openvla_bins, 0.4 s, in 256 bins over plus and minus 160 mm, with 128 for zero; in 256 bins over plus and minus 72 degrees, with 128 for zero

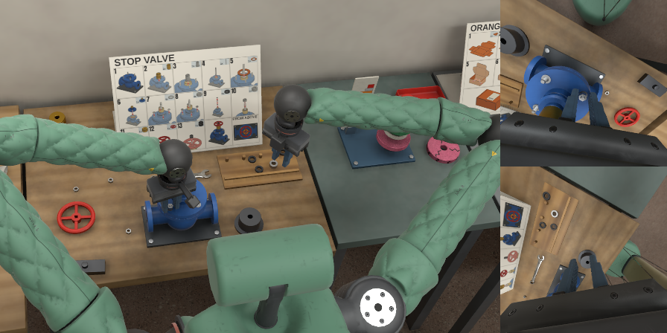R 79 -21 1860, -10 61 79, 77 54 -33, 23. L -200 98 1815, -12 56 82, -90 29 -33, 20. Base. Camera 2437, 10 -61 -79

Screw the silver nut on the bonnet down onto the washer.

128 128 128 128 128 128 53 127 128 128 123 161 171 21 128 128 128
